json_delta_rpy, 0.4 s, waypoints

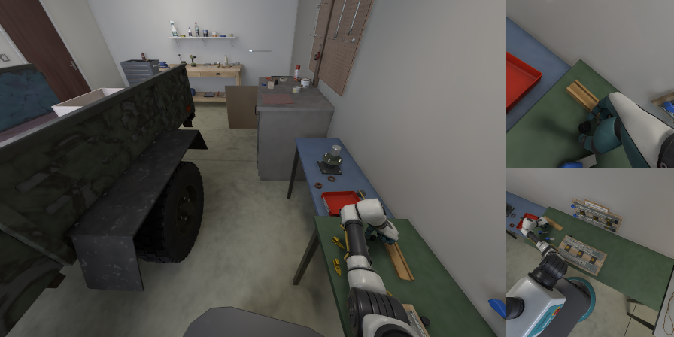R 533 -411 23, 0 0 -100, 16 -99 0, 17, tips 15 24 125, 15 69 125, 6 43 74, -10 40 66, -21 39 60. Base. Camera 76 13 698, 75 16 -64, 20 -98 0

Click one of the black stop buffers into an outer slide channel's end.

{"arm": {"position": {"x": 0.4, "y": 0.0, "z": -0.2}, "grip": 0.09, "thumb": {"thumb_x": 0.0, "thumb_y": 6.0, "thumb_z": 0.0}, "index": {"index_x": 0.0, "index_y": -4.0, "index_z": 0.0}, "middle": {"middle_x": -0.2, "middle_y": 0.4, "middle_z": -0.4}, "ring": {"ring_x": 0.0, "ring_y": -0.9, "ring_z": -0.4}, "little": {"little_x": 0.4, "little_y": 0.8, "little_z": -0.4}}, "base": {"forward": 0.4, "left": -0.1, "turn_left": 0.0}}
